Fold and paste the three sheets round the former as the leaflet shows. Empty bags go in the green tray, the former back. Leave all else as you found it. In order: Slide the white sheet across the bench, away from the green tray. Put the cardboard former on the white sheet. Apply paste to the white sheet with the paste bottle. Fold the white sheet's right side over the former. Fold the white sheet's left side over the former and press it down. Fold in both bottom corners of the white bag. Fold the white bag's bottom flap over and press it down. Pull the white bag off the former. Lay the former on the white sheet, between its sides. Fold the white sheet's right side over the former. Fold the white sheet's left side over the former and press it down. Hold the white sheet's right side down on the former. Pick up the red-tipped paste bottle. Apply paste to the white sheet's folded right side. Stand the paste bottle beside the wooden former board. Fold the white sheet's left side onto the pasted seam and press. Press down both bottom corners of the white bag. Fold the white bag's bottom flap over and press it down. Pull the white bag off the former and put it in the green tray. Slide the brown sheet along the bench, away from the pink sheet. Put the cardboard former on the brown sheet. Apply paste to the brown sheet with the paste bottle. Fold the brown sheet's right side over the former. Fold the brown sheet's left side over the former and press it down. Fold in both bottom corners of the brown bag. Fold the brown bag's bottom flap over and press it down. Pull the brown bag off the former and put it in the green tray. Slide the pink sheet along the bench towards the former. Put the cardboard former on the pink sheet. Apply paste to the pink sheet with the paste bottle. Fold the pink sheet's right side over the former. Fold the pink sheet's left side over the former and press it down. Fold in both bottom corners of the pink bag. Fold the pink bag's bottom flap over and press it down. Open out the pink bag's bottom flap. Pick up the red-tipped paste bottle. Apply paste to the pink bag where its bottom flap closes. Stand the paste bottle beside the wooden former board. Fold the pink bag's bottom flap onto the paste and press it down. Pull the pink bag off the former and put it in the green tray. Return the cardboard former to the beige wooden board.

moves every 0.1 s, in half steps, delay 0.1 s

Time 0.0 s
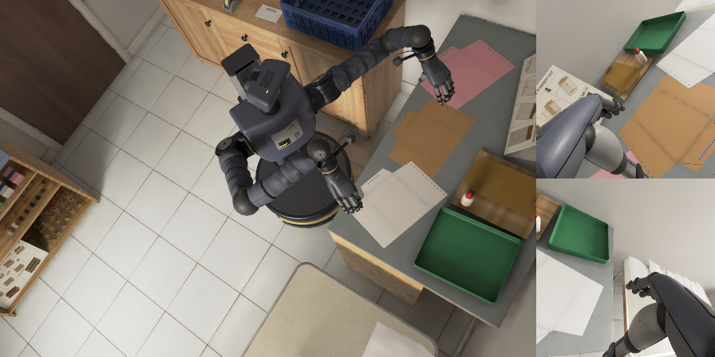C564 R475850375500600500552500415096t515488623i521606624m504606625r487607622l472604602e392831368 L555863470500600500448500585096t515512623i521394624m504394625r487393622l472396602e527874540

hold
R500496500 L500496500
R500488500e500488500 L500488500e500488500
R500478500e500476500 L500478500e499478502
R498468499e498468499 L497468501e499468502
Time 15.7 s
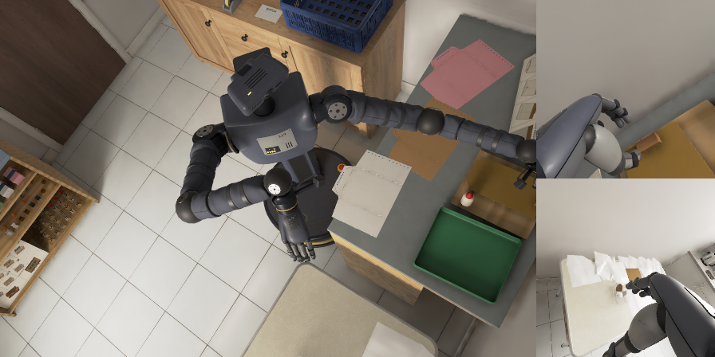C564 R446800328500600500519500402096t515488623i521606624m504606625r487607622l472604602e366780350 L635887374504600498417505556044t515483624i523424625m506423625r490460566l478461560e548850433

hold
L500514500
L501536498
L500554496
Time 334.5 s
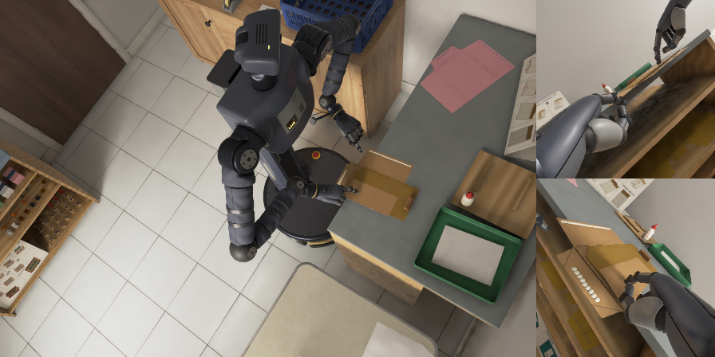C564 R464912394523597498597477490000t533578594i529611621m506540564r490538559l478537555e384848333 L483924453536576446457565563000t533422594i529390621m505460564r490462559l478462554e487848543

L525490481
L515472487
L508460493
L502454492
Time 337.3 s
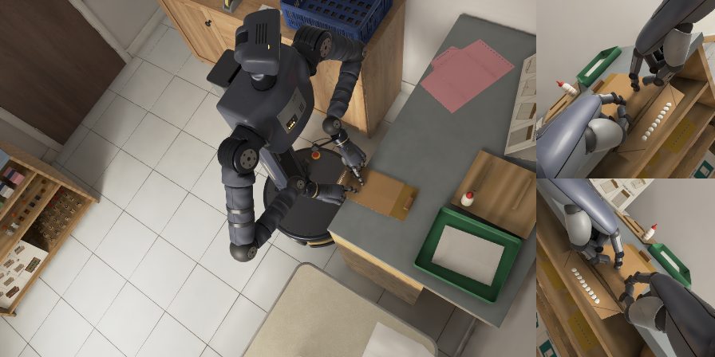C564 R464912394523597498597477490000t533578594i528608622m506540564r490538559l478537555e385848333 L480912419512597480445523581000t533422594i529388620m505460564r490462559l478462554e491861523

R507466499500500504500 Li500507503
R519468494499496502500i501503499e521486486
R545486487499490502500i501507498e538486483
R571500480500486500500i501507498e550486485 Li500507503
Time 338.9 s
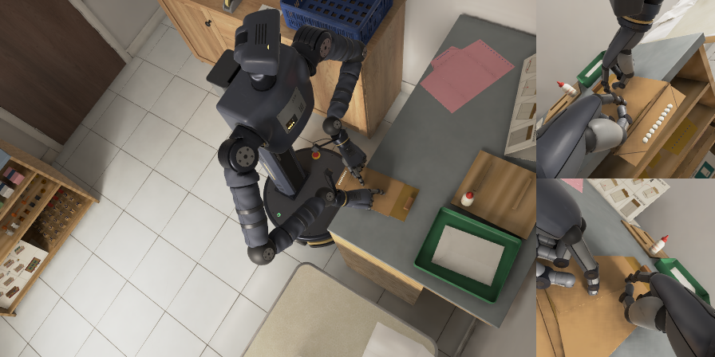C564 R489912387523597502597477507000t533578594i530612620m506540564r490538559l478537555e402844329 L481912418512597480445524580000t533422594i529391621m505460564r490462559l478462554e491861523

R513512487i499496502 L515512492e514500485
R517512484i498496502 L518512491i499507502
R520512483 L521512490
R520512483i497495502 L521514490
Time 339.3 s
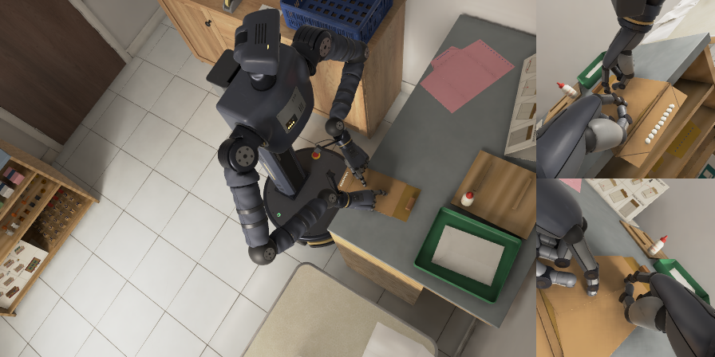C564 R492912386523597503597477508000t533578594i531612621m506540564r490538559l478537555e403844328 L483912416512597479446524580000t533422594i529392622m505460564r490462559l478462554e493861522

R518512482i496495502 L521514490i499505502
R518512482 L521512488i499504502
R519512480i496494502 L521512488
R519512480e521492497 L521514490i499505502
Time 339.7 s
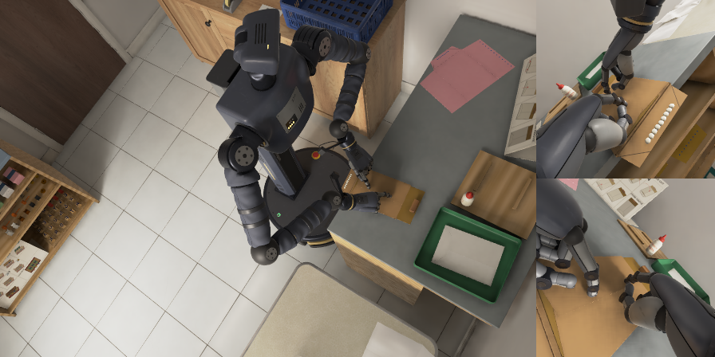C564 R495912383523597503597477508000t533578594i530611621m506540564r490538559l478537555e405843328 L487912414512597479446524581000t533422594i529392622m505460564r490462559l478462554e495861520

R517512484i496494502e521492497 L520514492i499504502
R514514485e518494500 L520512492i499504502
R512514486i496495502e513496500 L517512493
R508514488e512498499 L513512496
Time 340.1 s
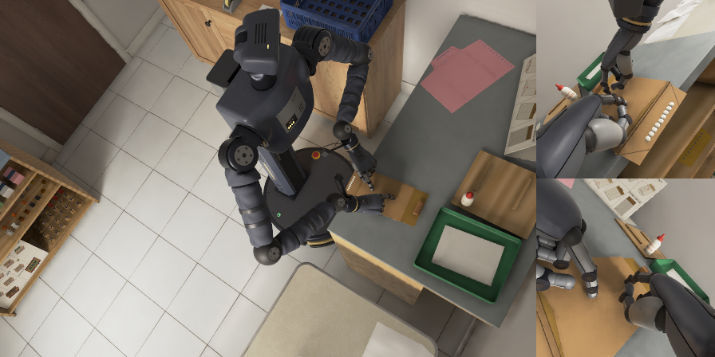C564 R499912381523597503597477508000t533578594i528610621m506540564r490538559l478537555e408841328 L490912412512597480446524581000t533422594i530390622m505460564r490462559l478462554e496860518

R505514489 L510512498i498504501
Ri498494503 L509512500
hold
hold
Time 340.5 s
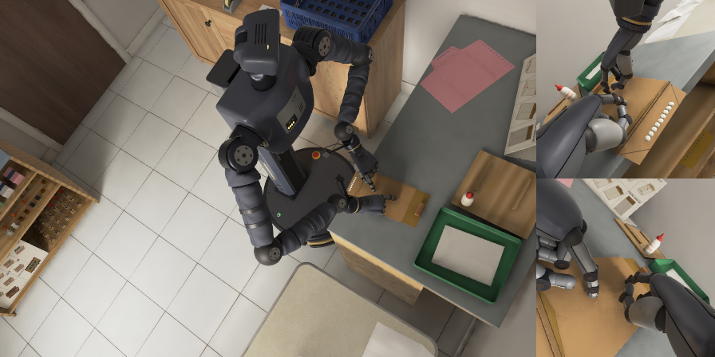C564 R499912381523597503597477508000t533578594i528610621m506540564r490538559l478537555e409841327 L491912411512597480446523581000t533422594i529390621m505460564r490462559l478462554e497860517

hold
Ri498495502
hold
Ri498496502 Li497504502
hold
Ri498497501
Ri498496501
hold
Ri498495501
Ri498494502
hold
Ri498494502
Ri498493502
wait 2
Ri497492503 Li498504501
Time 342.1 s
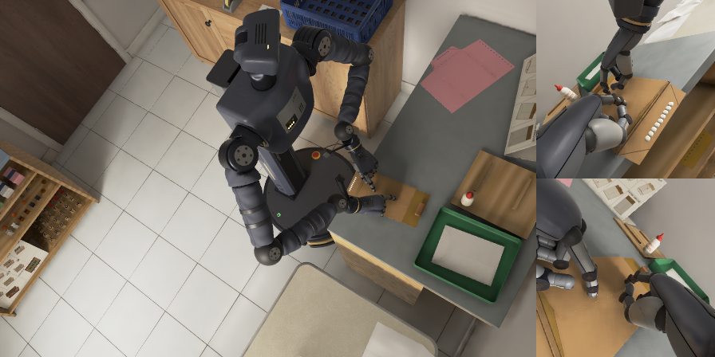C564 R500912380523597503597477508000t533578594i529610621m506540564r490538559l478537555e409841327 L491912411512597480446523581000t533422594i529390621m505460564r490462559l478462554e497860517

Ri497494503
Ri497493503
hold
R501514494
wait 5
Li498505502
R501512494 L506510501
R506502496 L509500496
R514488498 L511486487
R512474499i498495502 L510470489
R498464504499500502500 L500460500i500500501
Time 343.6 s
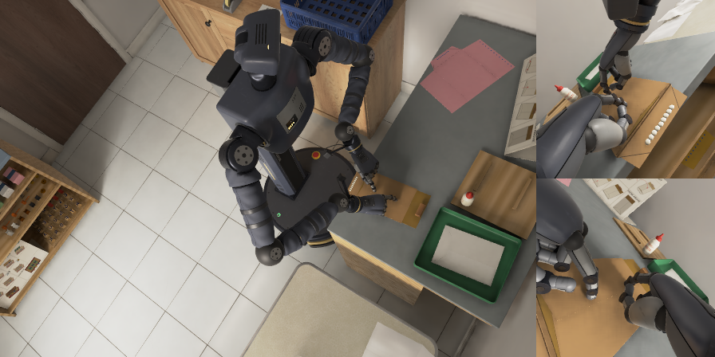C564 R501910380521598502597479507000t533578594i527604623m506540564r490538559l478537555e411839326 L492910410512598482445522581000t533422594i527394623m505460564r490462559l478462554e498861515

R466474510498504495500i502504499 L487470522i501496499e505488516
R433490518500508487500i502506498 L474486543499500497500i502496498e495486536
R410502524500508482500e407526512 L465492561496500496500e484482555
R399504528499510479500e399524519 L461492568
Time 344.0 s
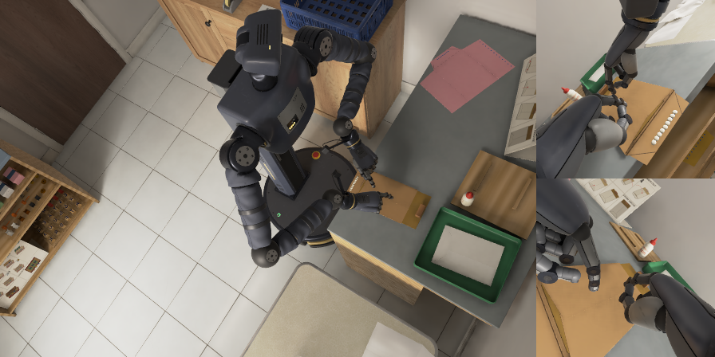C564 R495906382526597501597474504000t533578594i528607623m506540564r490538559l478537555e403841326 L489904414512598482446522581000t533422594i528392622m505460564r490462559l478462554e498859519

R394504528499510479500e395520526 L464494563496500498500
R394504528499510479500e399512528 L472496551496500498500
R396504528500510478500e408506528 L484498528
R398504529500510478500e419500529 L494500508
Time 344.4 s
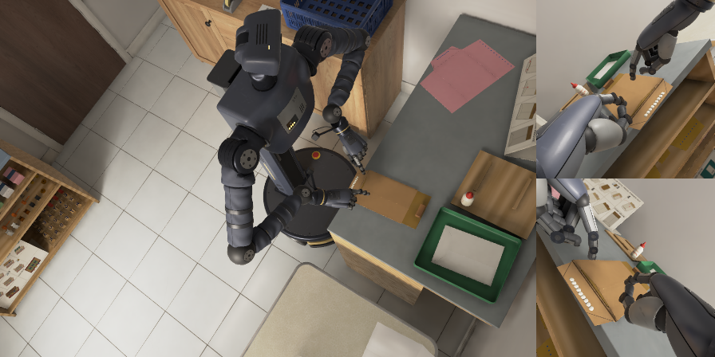C564 R473906388540592498592460498000t533578594i528609622m506540564r490538559l478537555e381844331 L482903427514597478446526580000t533422594i529390621m505460564r490462559l478462554e494853532

R406504527499508479500e436498526
R421504523499506484500e453498521
R453504514500504491500
hold
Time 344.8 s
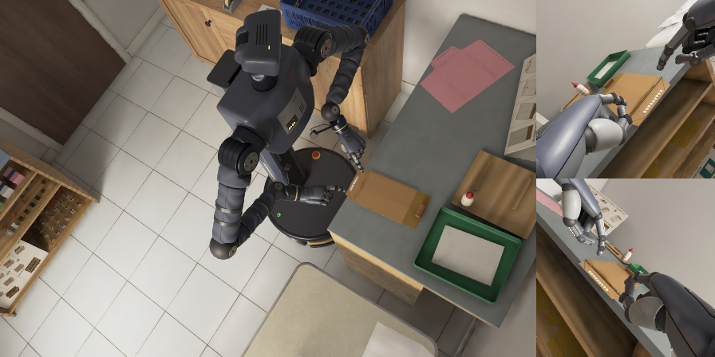C564 R452906393553584495584446492000t533578594i528609622m506540564r490538559l478537555e366844336 L481903429514597479446526580000t533422594i529390621m505460564r490462559l478462554e494853533

hold
hold
R500500500
L500504500
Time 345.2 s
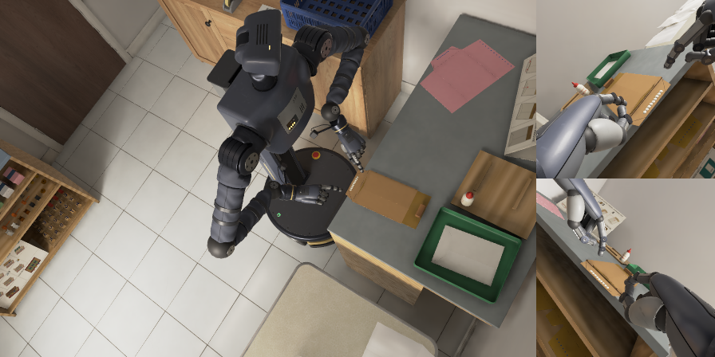C564 R451906394554584495584446492000t533578594i528609622m506540564r490538559l478537555e366844336 L481903428514597479446526580000t533422594i529390621m505460564r490462559l478462554e494853533

L501524498
R500504500499500497500 L500544496
R500530504500500491500 L500546496
R500560509500500487500 L501538498
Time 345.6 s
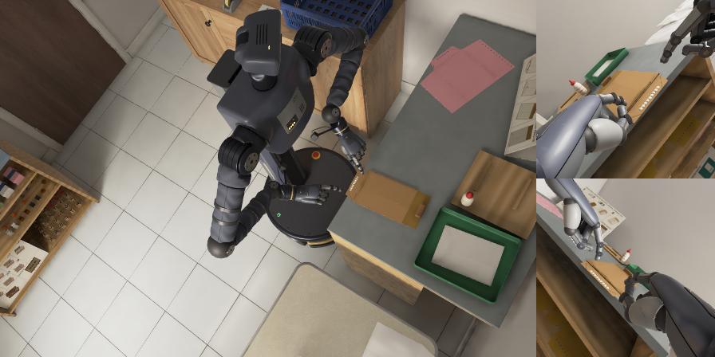C564 R451907394555583494583444492000t533578594i528609622m506540564r490538559l478537555e366846338 L481909428514597479446526580000t533422594i529390621m505460564r490462559l478462554e492855532

R503568508499500488500 L500526500
R509562504499500493500 L500514500
R519540498 L499508502500498500500i500501501
R524516492
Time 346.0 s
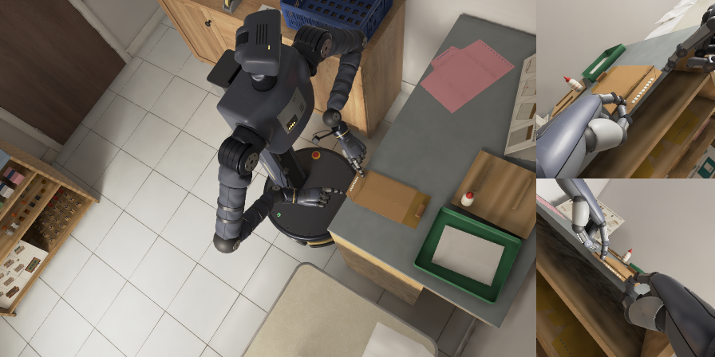C564 R452920395561579494578438492000t533578594i528609622m506540564r490538559l478537555e369852343 L481913427514597478446526580000t533422594i529389621m505460564r490462559l478462554e491856531

R520492492500500504500
R511476496501500507500e504488484
R508468497502500514500 Li500503501
R511468496501500525500 Li500504501
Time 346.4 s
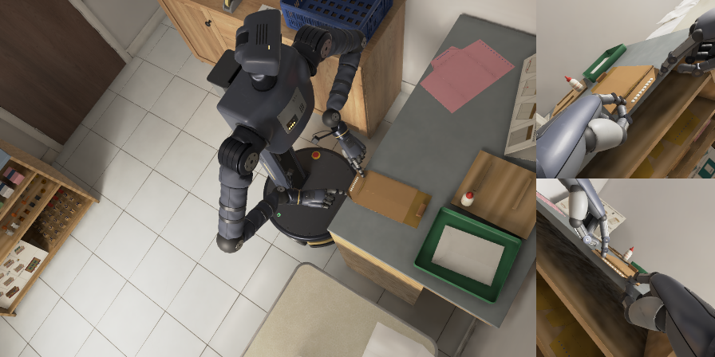C564 R456919394560580494580440492000t533578594i528609622m506540564r490538559l478537555e371852342 L481914428515596477445527579000t533422594i529388621m505460564r490462559l478462554e491856532

R513470497503500535500i501501499
R513470496505500543500i501502499 Li499504502
R513474497506500546500 L502504501i499505502
R508482497505500547500i500501500e547490474
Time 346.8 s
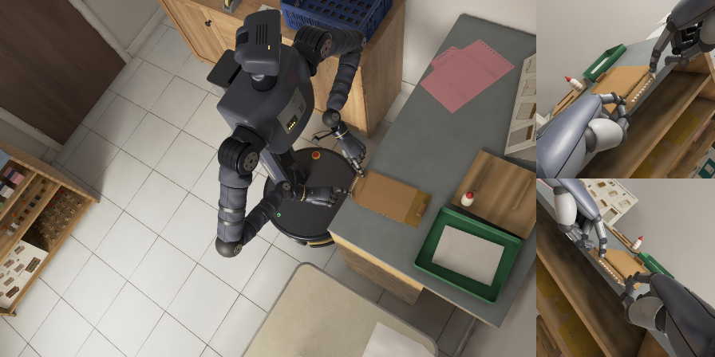C564 R458912393534594497594466490000t533578594i529610621m506540564r490538559l478537555e374847336 L481914428515596477445527579000t533422594i529388621m505460564r490462559l478462554e491856532

R500494500504498538500
R493508501503498526500i500499500 L502504501i500505502
R487520500502500514500 L501498503i500505502
R486528497 L501492503503500499500
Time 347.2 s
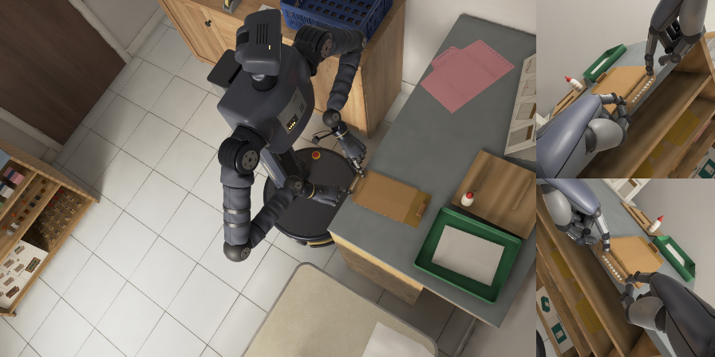C564 R457911393511599499599489491000t533578594i529614620m506540564r490538559l478537555e380847333 L481913427514596477446527579000t533422594i529389621m505460564r490462559l478462554e491856531

R485536495i499492504 L497486505497500496500i499505502
R485538495i499488506 L493484510488500492500
Ri499484507 L487496521477500484500i500498499e478490529
R494530495498502513500i498480509 L481514529466500478500i501496498e467494530
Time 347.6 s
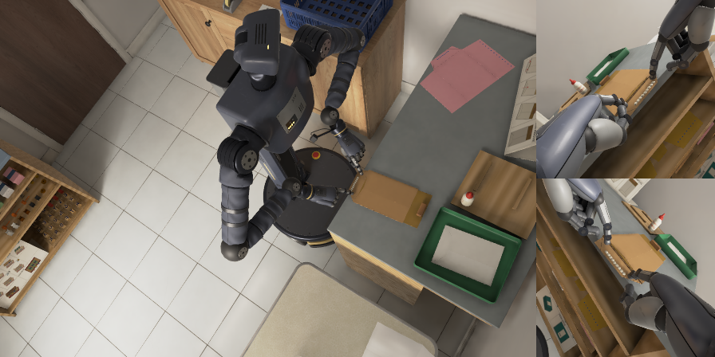C564 R455914393514599500599486491000t533578594i530624614m506540564r490538559l478537555e377846334 L480911429518595474447532578000t533422594i528394623m505460564r490462559l478462554e489854534

R494528495i498477510 L478526529464500478500e462500521
Ri498478510 L479532525467500477500e469508504
Ri498474511 L487542513477500484500i500499500
L498548499487500494500
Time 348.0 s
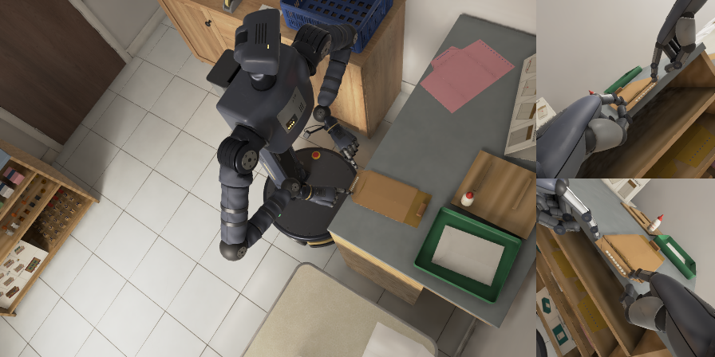C564 R455914393515599500598485490000t533578594i530624614m506540564r490538559l478537555e376846334 L476915434533581451454559567000t533422594i529391621m505460564r490462559l478462554e483854538

Ri498470511 L512536486495500497500
Ri497469511 L519518480
Ri497468511 L516496486502500501500
Ri497468511 L511480492505500503500
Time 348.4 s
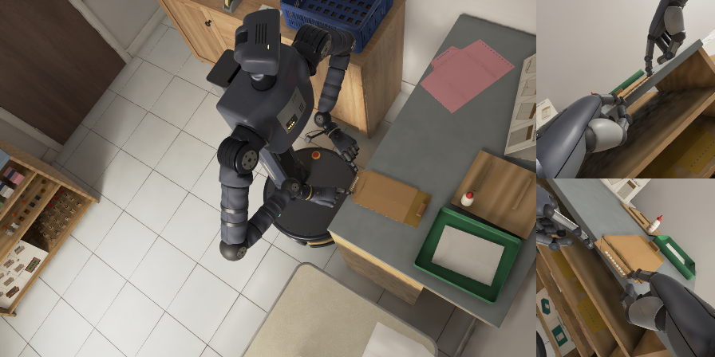C564 R456914393516599500598484490000t533578594i530622616m506540564r490538559l478537555e376846334 L478922432536576446457565563000t533422594i529390621m505460564r490462559l478462554e481858534

Ri497467511 L508470493512500508500
Ri497466510 L506468492518500513500
Ri497465510 L506470492527500518500
Ri496464510 L509470491534500522500
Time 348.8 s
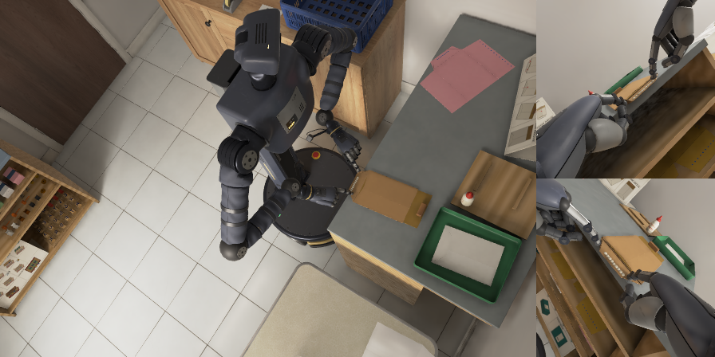C564 R456914393516599500598484490000t533578594i530620617m506540564r490538559l478537555e376846334 L479917431532582453453557568000t533422594i529391622m505460564r490462559l478462554e483856536

Ri496462510 L512472490537500525500e534494490
Ri496461510 L512478490538500526500e543500477
Ri496461509 L507486495537502525500
Ri496461509 L503496499531502522500
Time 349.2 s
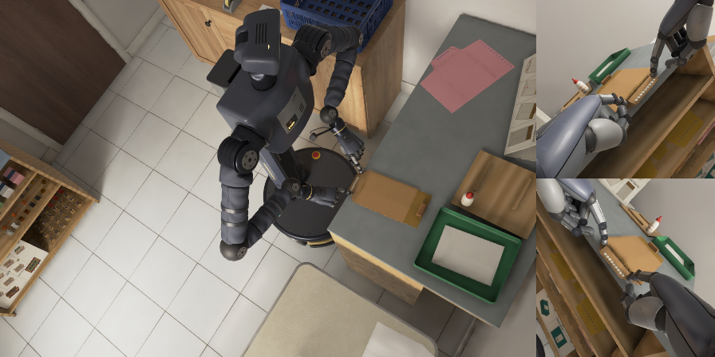C564 R456913393517599500598483490000t533578594i530618618m506540564r490538559l478537555e376846334 L481911430516596477445528579000t533422594i529390621m505460564r490462559l478462554e489854534

L499510506520500514500
Ri496461508 L497520510
L497530514504500502500i499503501
L497536514i499505502
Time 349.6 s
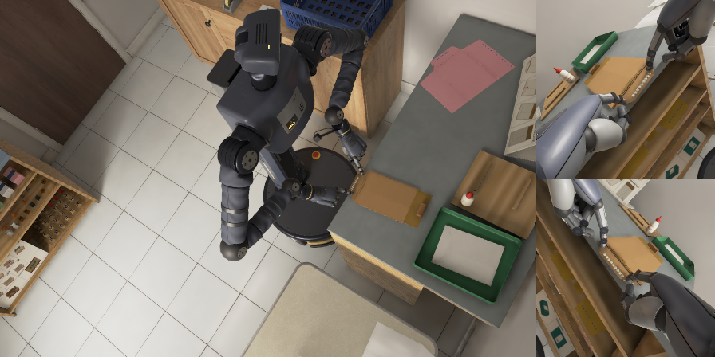C564 R457913393517599500598483490000t533578594i530617618m506540564r490538559l478537555e377846334 L480911431505599490444511582000t533422594i529385619m505460564r490462559l478462554e493855531

L498536513i499510505
L502534510i499514507
Li499517508
Li498521509
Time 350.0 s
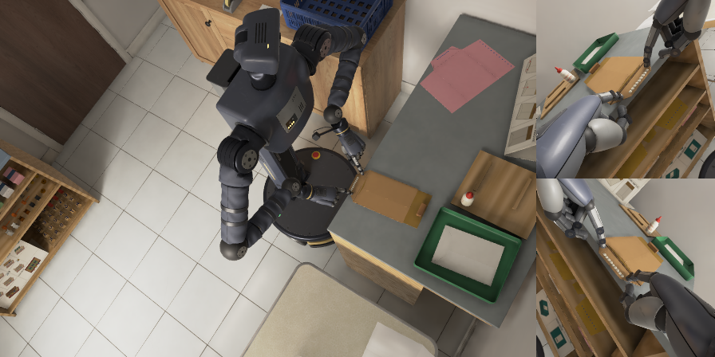C564 R457913393517599500598483490000t533578594i530617618m506540564r490538559l478537555e377846334 L479914433506599487445515582000t533422594i530376615m505460564r490462559l478462554e491854534

Ri496461508 Li498523509
Li497524509
L501528507i498523509
Ri495461508 Li497525510
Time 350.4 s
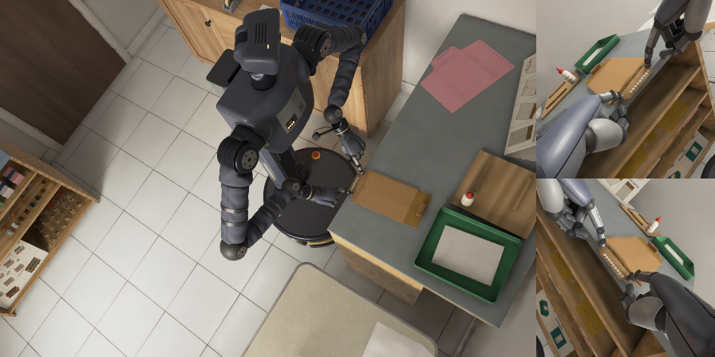C564 R457913393517599500598483490000t533578594i530617618m506540564r490538559l478537555e377846334 L480914432507599485445516582000t533422594i530379616m505460564r490462559l478462554e491854534

R485532495 L501526507i497527510
R493522496 L503514499i497528510
R502508496 L506502492i497528510
R511498496i496464507 L510494485i497527508
R514488498i496467505 L509486482i497524506
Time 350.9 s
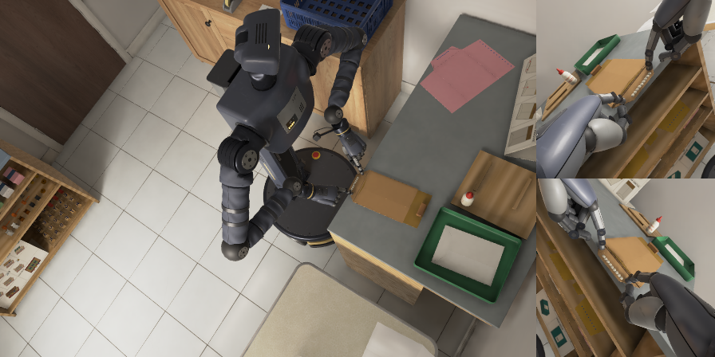C564 R459911393514599500598486490000t533578594i529608622m506540564r490538559l478537555e379847333 L481911430506599488445514582000t533422594i529390621m505460564r490462559l478462554e493855531

R507478499e527496491 L505474489e519506476
R502472496i497479501e518490487 L499468497506498501500i497515502
R519478480499494502500i501509500e513480482 L486482497495494493500i500495499
R536496464500486496500i503520498e511470474 L470506494483490485500i502485497
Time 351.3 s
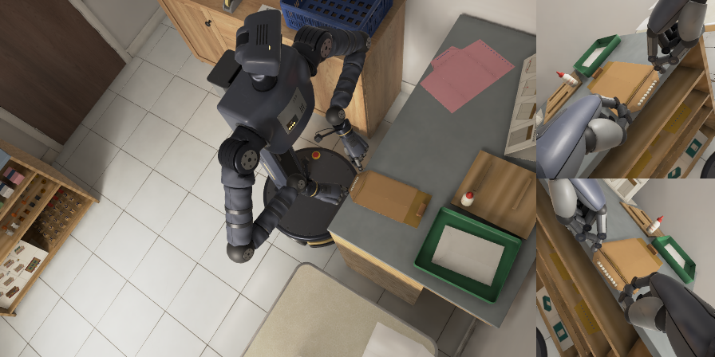C564 R460906393510600499599490490000t533577596i525582626m506540564r490538559l478537555e382846332 L482906429505600492444510582000t533422594i526411626m505460564r490462559l478462554e495855529

R548506453500482491500i503521497e512466472 L457518492477486479500
R553508448500480491500i502513497 L452520489472484475500i502488497
R544514457500484491500i501510497 L448522487471482474500i501492497
R528520471501490494500 L447522489470484476500
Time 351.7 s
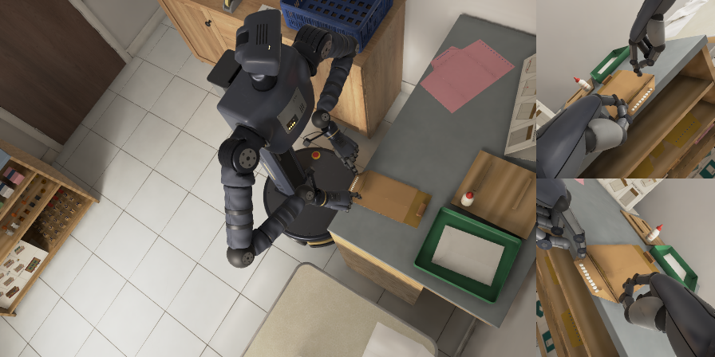C564 R472907382516599500599484504000t533578594i528604623m506540564r490538559l478537555e385839325 L473908426524594475439535571000t533422594i529394623m505460564r490462559l478462554e476863529

R510522485 L455520491471486477500i500497499
R500522496i500502499 L463516493479488480500e457520474
R497520501 L479508494487494489500
R498516499 L495502497496498496500
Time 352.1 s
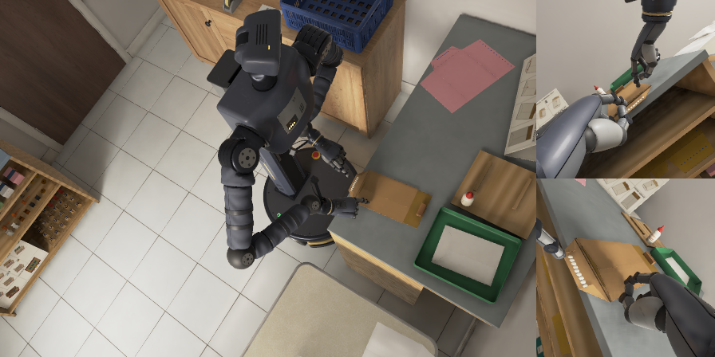C564 R474911380517598502598483507000t533578594i529610621m506540564r490538559l478537555e385839326 L464912423541583461439556556000t533422594i529390621m505460564r490462559l478462554e467867525

hold
L502502501
Ri500497501
hold
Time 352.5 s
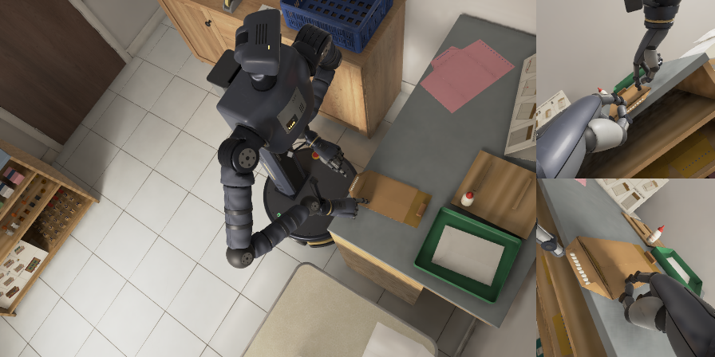C564 R474912380519598502598481507000t533578594i529612620m506540564r490538559l478537555e385839326 L464912423542582461440558555000t533422594i529390621m505460564r490462559l478462554e466867525

Ri500497502
Ri500497502
Ri500496502
L501502498
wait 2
Ri500496501
hold
L504512497
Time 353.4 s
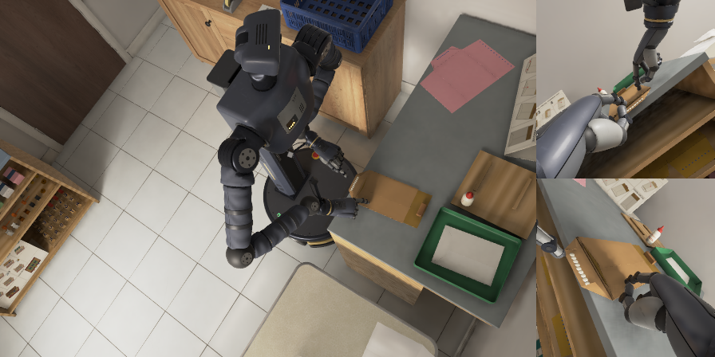C564 R474912380519598502598481507000t533578594i529611621m506540564r490538559l478537555e385839326 L464912423542582461440558555000t533422594i529390621m505460564r490462559l478462554e466867525

Ri500495502 L504530491500498500500
L504544488
L504548487500498500500
L512534486
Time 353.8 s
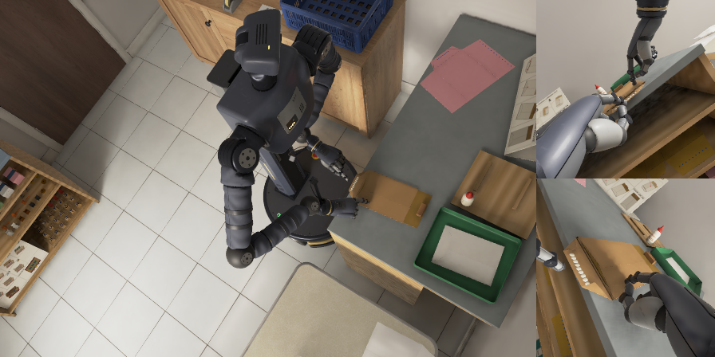C564 R474912380519598502598481507000t533578594i529611621m506540564r490538559l478537555e385840326 L465920421543582461439558555000t533422594i529390621m505460564r490462559l478462554e465869521

Ri500495502 L523514485
L525494486
L515478492
Ri500494502 L509470496
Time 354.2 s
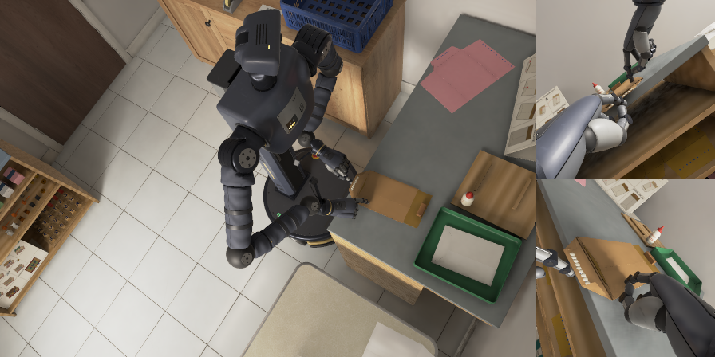C564 R474912380519598502598481507000t533578594i529611621m506540564r490538559l478537555e385840326 L469920418543582461439558555000t533422594i529390621m505460564r490462559l478462554e467869519

L510472494
L515472492501498503500
L521468488503498504500
L525468486507500508500
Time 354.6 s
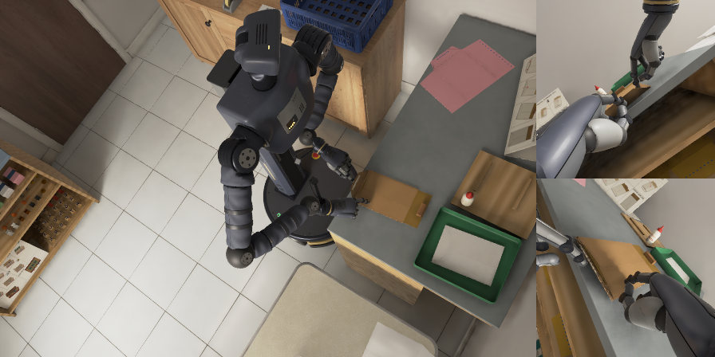C564 R474912380519598502598481507000t533578594i529610621m506540564r490538559l478537555e385840326 L471914417542583462438556554000t533422594i529391621m505460564r490462559l478462554e467869520

L530472486513500515500e522500496
L530478484519500521500e524502488
L534486481521500524500
L529496483520500523500i500499500
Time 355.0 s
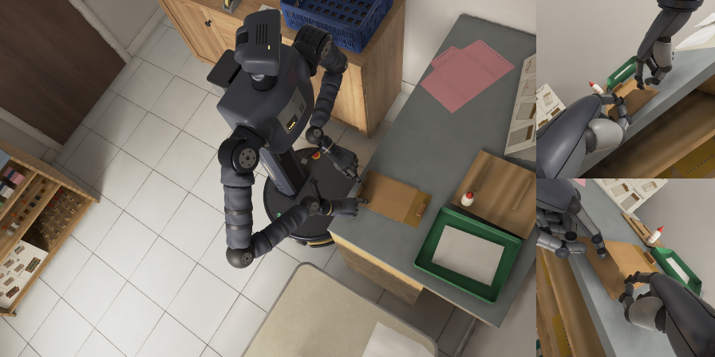C564 R474912380519598502598481507000t533578594i529610621m506540564r490538559l478537555e385840326 L477909414531591472432542560000t533422594i529391621m505460564r490462559l478462554e472869519

Ri499494502 L522506487515500519500
L516512490512500513500
L511518496
L504518500502500501500
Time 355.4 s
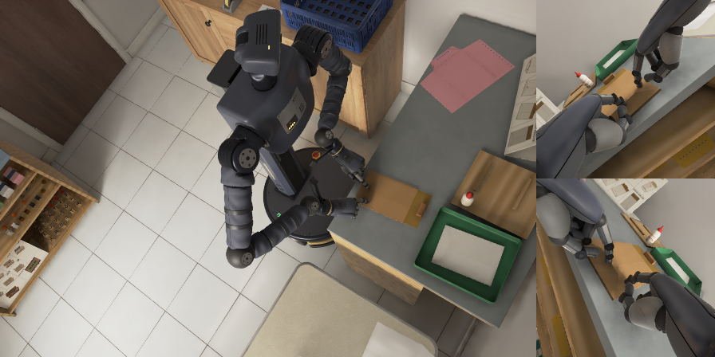C564 R474912380519598502598481507000t533578594i529610621m506540564r490538559l478537555e385840326 L481911412520596482428526564000t533422594i529390621m505460564r490462559l478462554e475870515

Ri500494503 L500518504
L500516504i500501500
hold
R499510497i500493502
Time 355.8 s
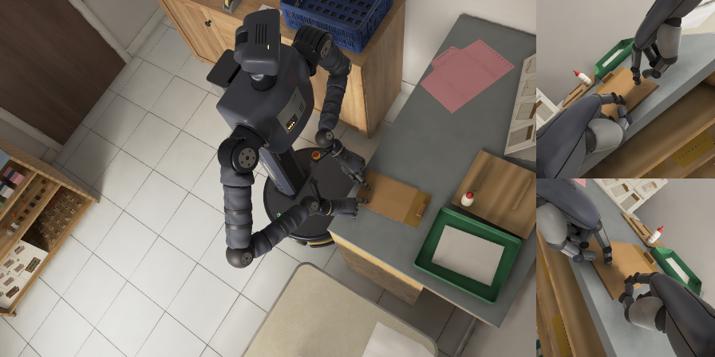C564 R474912380519598502598481507000t533578594i529611622m506540564r490538559l478537555e385840326 L481913412520596481428528564000t533422594i529386620m505460564r490462559l478462554e475870515

Li499505502
hold
L501510503i499506502
R496510500
R493510501 L497508505i499507503
R489508504 L494508508i499509504
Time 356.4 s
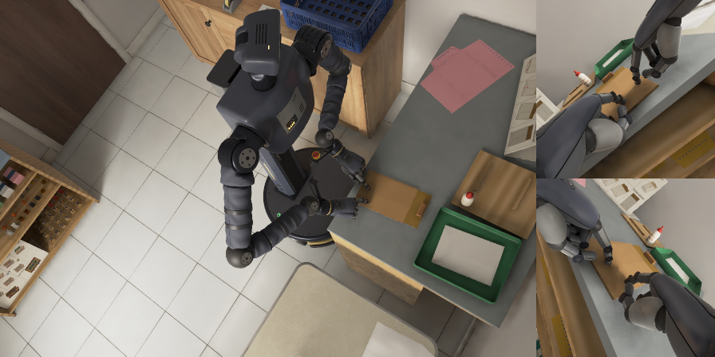C564 R474912380519598502598480507000t533578594i529611621m506540564r490538559l478537555e384840326 L481913412521596481428528564000t533422594i529386619m505460564r490462559l478462554e475870516

R487508507 L488508510
R484508510i500491503 L485508513i499509504
R480508512 L482508513i498511504
R478508513 L481508515
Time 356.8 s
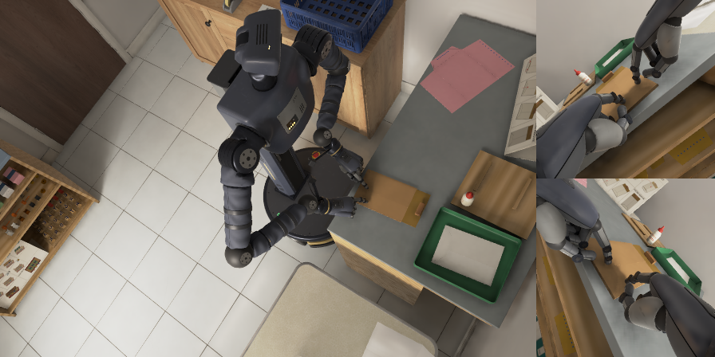C564 R471912381519598502598481507000t533578594i528612621m506540564r490538559l478537555e383840327 L479913414520596481428528563000t533422594i529385619m505460564r490462559l478462554e473869517

R478508513i501490503 L480508517i499513505
R476508512 L478508518i499513505e496496507
R475508514i501489503 L478508518i499514505
R477508515 L479508516i499515505
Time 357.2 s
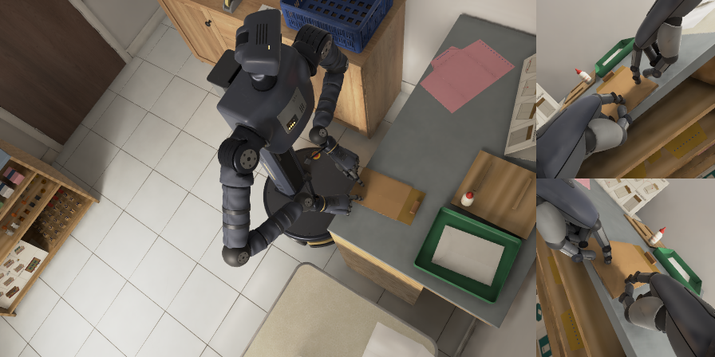C564 R467912384519598502598481507000t533578594i529611621m506540564r490538559l478537555e380840328 L475913417521596481428528563000t533422594i529386620m505460564r490462559l478462554e472868519

R478508513i500489503 L479510516i498515505
R479508510 L479510514i498516505
R482508509i499490503e501500498 L482510513
R483508507 L485510513i499517505
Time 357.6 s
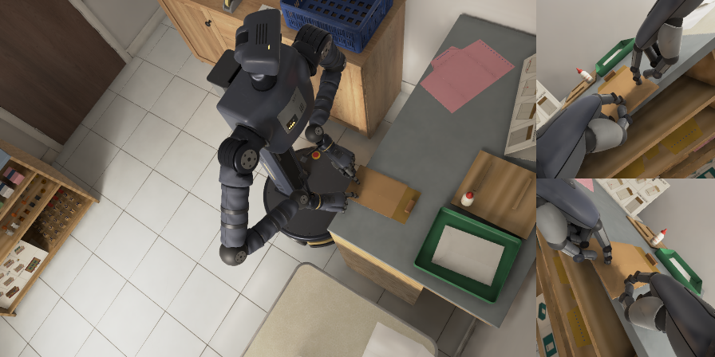C564 R464912387519598502598481507000t533578594i529609621m506540564r490538559l478537555e378841329 L471913419521596481428528563000t533422594i528387620m505460564r490462559l478462554e470868521

R487508504 L488510510i499517505
R489510504 L491510509i499518505
L492512507
hold
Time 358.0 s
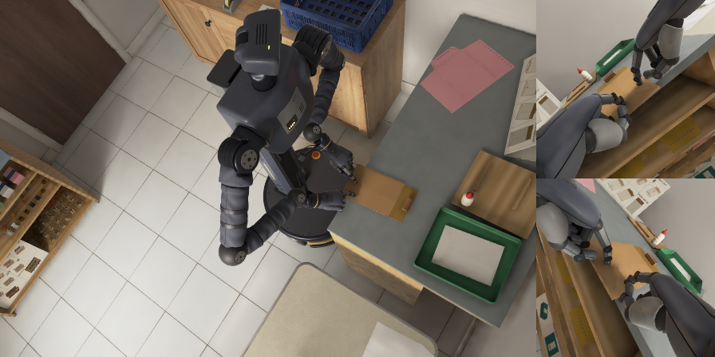C564 R462912388520598502598480507000t533578594i529609621m506540564r490538559l478537555e377841329 L470913420521596480428529563000t533422594i529389621m505460564r490462559l478462554e469868522

R496510500 L496512504i498517504
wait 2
Li498517505
hold
Ri499491504
hold
Ri499492503
hold
Ri499491503
